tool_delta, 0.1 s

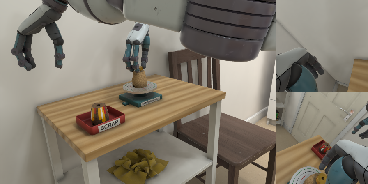R -6 204 880, -1 100 -1, -53 -1 -84, 40, tips 22 27 154, 30 88 154, 6 88 155. L -290 134 679, 0 100 0, 100 0 -8, 66, tips 22 -15 153, 30 -101 154, 6 -101 155. Camera 347, -2 34 94, 100 5 0

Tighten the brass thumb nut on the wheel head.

R500500500500500500499t500501500i500499500m500499500 L500500500500500500499t500500500i500500500m500500500
